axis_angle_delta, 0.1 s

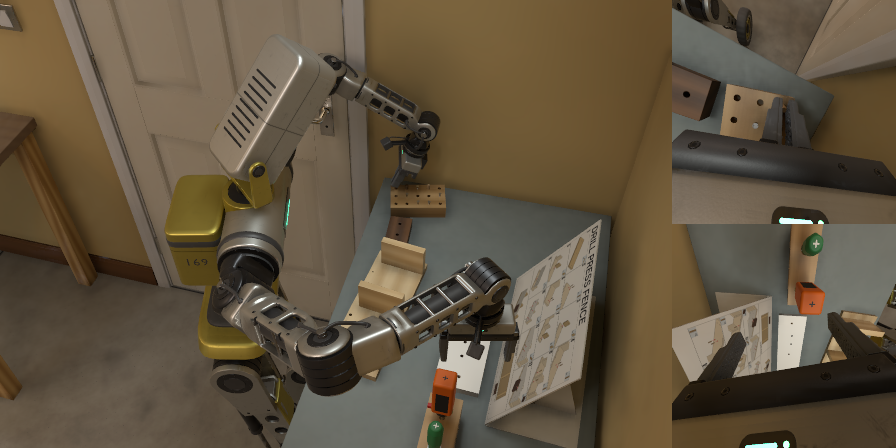R 470 -280 317, 0 0 -100, -100 0 0, 104. L 344 444 67, -37 1 -93, 2 100 0, 6. Base. Camera 302 -1019 1445, -6 69 -73, 100 4 -5

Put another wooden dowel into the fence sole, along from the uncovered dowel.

right position: 0.0 0.0 0.0
left position: 0.0 0.0 2.7; rotation: -0.04 0.76 0.65 0.1; gripper: 0.0
base: 0.0 0.0 0.0
